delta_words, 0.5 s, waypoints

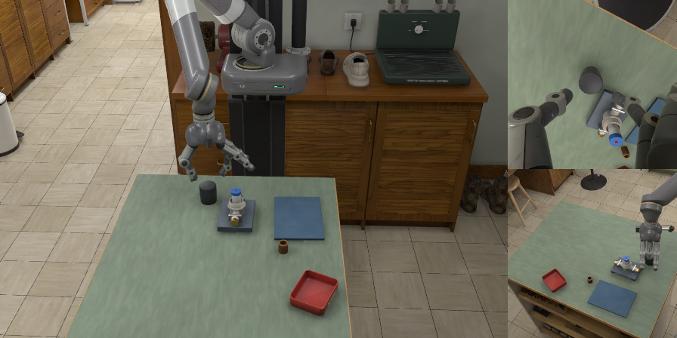R -154 888 1365, 0 100 1, 96 0 27, 66, tips 0 -45 176, 30 124 158, 0 44 178, -30 124 157. Camera 996, -1 54 84, 100 2 0

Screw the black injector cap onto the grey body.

R left 5 down 16 away 5 ccw 16 open 1t500500500i500501499m500500500r500500501
